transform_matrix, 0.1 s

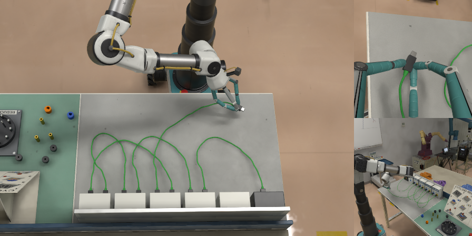R 396 81 54, 35 46 -82, 79 -61 0, 7, tips 0 -21 198, 5 2 199, -2 3 199. Base. Camera 1171 -298 1753, -40 8 -91, 11 99 4
matrix: 0.496 0.794 0.351 0.396 0.650 -0.608 0.456 0.081 0.575 0.002 -0.818 0.054; gripper: 0.007; thumb: 0.000 -0.021 0.198; index: 0.005 0.002 0.199; middle: -0.002 0.003 0.199
base: 0.000 0.000 0.000

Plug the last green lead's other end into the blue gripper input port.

matrix: 0.639 0.624 0.450 0.456 0.510 -0.782 0.358 0.065 0.575 0.000 -0.818 0.094; gripper: 0.037; thumb: 0.000 0.004 0.189; index: -0.030 -0.018 0.178; middle: 0.032 -0.018 0.178
